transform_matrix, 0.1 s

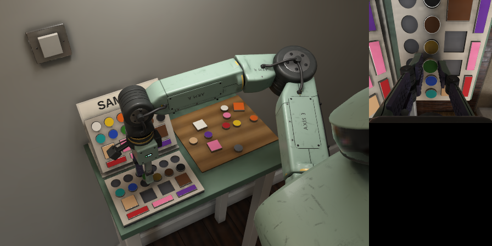R 617 158 52, 0 -1 -100, -100 6 0, 24. Base. Camera 63 354 833, 61 -35 -72, -51 -86 -1
matrix: -0.062 -0.998 -0.001 0.617 -0.998 0.062 -0.006 0.158 0.006 0.001 -1.000 0.052; gripper: 0.024
base: 0.000 0.000 0.000

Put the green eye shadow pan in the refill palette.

matrix: -0.062 -0.998 0.000 0.616 -0.998 0.062 0.000 0.166 0.000 -0.001 -1.000 0.046; gripper: 0.019
